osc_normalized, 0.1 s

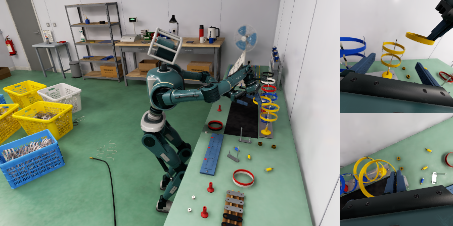R 618 -211 282, 44 -23 -87, -44 -90 2, 4. L 606 -45 213, 77 -63 -10, -63 -77 2, 110. Base. Camera 224 -1456 887, -11 87 -47, 99 9 -6

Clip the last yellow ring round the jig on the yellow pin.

[-0.006, 0.136, 0.002, -0.006, 0.007, 0.008, 1.00, 0.000, 0.000, 0.000, 0.000, 0.000, 0.000, -1.00, 0.000, 0.000, 0.000]
